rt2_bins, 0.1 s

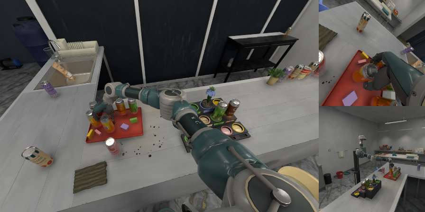R 677 32 142, 0 -1 -100, 35 94 -1, 69, tips 15 4 125, 24 88 126, 7 88 126, -10 40 67, -21 39 60. Base. Head -28 46. Camera 127 -40 718, 61 -32 -72, -47 -88 0

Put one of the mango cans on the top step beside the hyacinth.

0 127 128 124 128 128 128 124 128 131 128 128 125 128 128 124 128 128 128 128 128 128 128 128 128 128 128 128
